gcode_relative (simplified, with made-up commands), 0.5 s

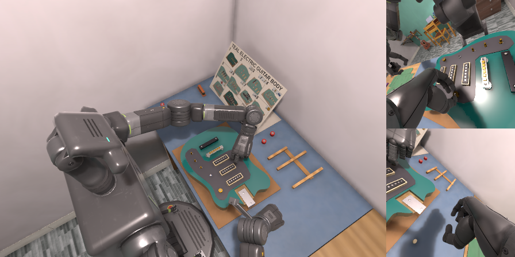R 379 -248 957, 0 0 -100, 100 8 0, 12, tips 18 28 106, 17 66 107, 7 44 74, -10 40 66, -21 39 60. L 470 34 905, 0 0 -100, 84 54 0, 14, tips 15 -32 123, 23 -61 124, 5 -60 123, -11 -43 56, -22 -41 51. Base. Camera 126 -319 1890, 21 50 -84, 86 -51 -9

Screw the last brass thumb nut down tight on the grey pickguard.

T1 G91 G1 X0.0 Y0.0 Z0.0 A0.0 B0.0 C0.0 S12.1
T2 G91 G1 X0.1 Y-0.2 Z10.0 A0.2 B0.0 C10.6 S21.2
T2 M100 (thumb) -0.1 2.2 1.0
T2 M100 (index) 1.0 -2.6 1.2
T2 M100 (middle) 1.1 -3.3 0.9
T2 M100 (ring) 0.3 1.6 7.1
T2 M100 (little) 0.4 1.9 5.6
